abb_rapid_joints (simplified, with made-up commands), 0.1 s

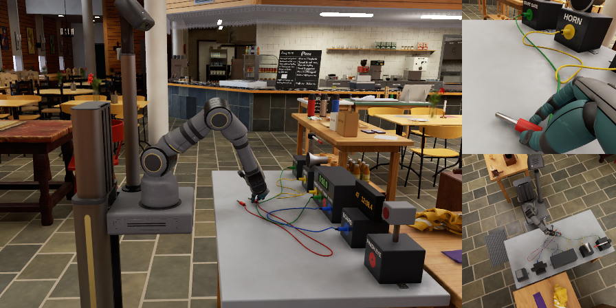R joints 18 45 31 116 -95 -24 81, 432 223 12, -30 49 -82, 85 53 0, 3, tips 13 28 104, 13 49 105, 6 37 53. Torso joints 525. Base. Camera 208 -1354 588, 7 97 -23, 100 -7 2
MoveAbsJ [17.8,44.6,30.9,116.3,-94.9,-23.6,81.3], v10, fine, tool0;
g_MoveTo 3.1;
Set_thumb [13.2,27.8,104.4];
Set_index [13.2,49.5,105.0];
Set_middle [5.7,37.4,53.3];
Set_torso [525.1];
Set_base [0.0,0.0,0.0];

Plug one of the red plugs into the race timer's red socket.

MoveAbsJ [17.7,43.0,30.9,116.8,-95.8,-24.0,83.2], v80, fine, tool0;
g_MoveTo 0.0;
Set_thumb [13.3,36.1,102.1];
Set_index [14.3,42.1,103.0];
Set_middle [5.6,37.8,52.7];
Set_base [0.1,0.0,0.0];
